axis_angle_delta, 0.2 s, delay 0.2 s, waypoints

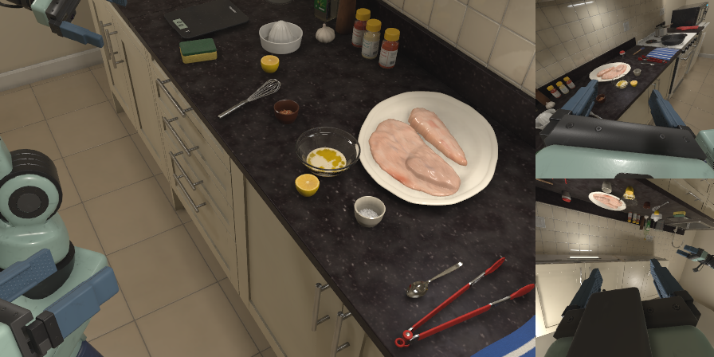R 274 -85 1268, 29 93 -23, -93 22 -29, 88. L 30 456 1239, 97 1 -24, -8 -93 -35, 90. Camera 551 -339 1722, -19 68 -70, 96 26 0

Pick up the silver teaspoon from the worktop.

right position: 3.8 1.3 -3.1; rotation: -0.10 -0.96 0.27 13.8; gripper: 8.4
left position: 11.3 3.8 -1.2; rotation: -0.96 0.27 0.08 3.5; gripper: 8.6
